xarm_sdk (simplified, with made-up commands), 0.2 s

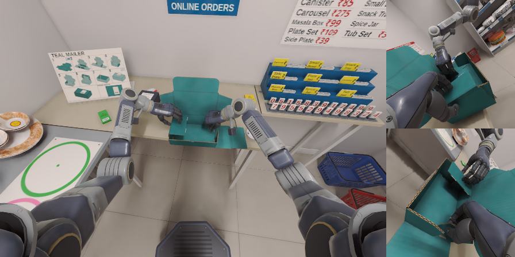R 592 -100 896, 24 -6 -97, 24 97 0, 0, tips 13 39 123, 17 52 122, 2 50 124, -12 51 120, -28 53 109. L 592 101 937, 11 -32 -94, 1 95 -32, 40, tips 16 -23 124, 20 -79 125, 4 -78 125, -12 -79 121, -28 -81 109. Base. Head 0 50. Camera 107 1 1470, 64 0 -77, 0 -100 0
right.set_servo_cartesian([591.8, -99.5, 895.9, -179.9, 14.1, 166.3])
right.set_gripper_position(0)
right.move_thumb(13.2, 39.0, 123.3)
right.move_index(17.1, 52.0, 121.8)
right.move_middle(1.9, 49.6, 124.3)
right.move_ring(-12.0, 51.0, 119.8)
right.move_little(-27.7, 52.6, 109.4)
left.set_servo_cartesian([592.1, 100.5, 936.7, -161.4, 5.8, -178.4])
left.set_gripper_position(357)
left.move_thumb(15.5, -23.2, 123.5)
left.move_index(20.4, -78.7, 124.8)
left.move_middle(3.7, -78.3, 124.8)
left.move_ring(-12.4, -78.8, 121.5)
left.move_little(-27.8, -80.6, 109.3)
base.move(0.0, 0.0, 0.0)
head.move(-0.1, 50.1)

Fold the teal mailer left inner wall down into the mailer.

right.set_servo_cartesian([592.2, -99.6, 890.5, -179.8, 13.6, 166.4])
right.move_thumb(14.7, 59.5, 115.1)
right.move_index(19.7, 38.1, 114.7)
right.move_middle(5.0, 40.1, 119.8)
right.move_ring(-12.0, 50.8, 119.7)
right.move_little(-27.6, 53.3, 109.4)
left.set_servo_cartesian([589.5, 95.4, 916.7, -167.6, 5.1, -180.6])
left.set_gripper_position(404)
left.move_thumb(15.0, -18.4, 124.4)
left.move_index(21.4, -77.4, 125.3)
left.move_middle(3.7, -77.5, 125.8)
left.move_ring(-12.4, -76.1, 121.4)
left.move_little(-27.8, -79.0, 109.3)
